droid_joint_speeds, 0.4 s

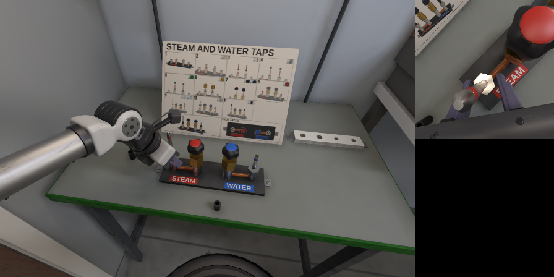R joints -108 108 86 133 69 55 11, 588 163 65, 36 -24 -90, -56 -83 0, 38. Torso joints 572. Base. Head 8 46. Camera 250 12 515, 69 10 -72, 15 -99 0

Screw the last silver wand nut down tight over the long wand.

[-0.01, 0.04, 0.00, 0.05, 0.07, -0.05, -0.21, 0.81, -0.001, 0.000, 0.000, 0.000, 0.00, 0.00]
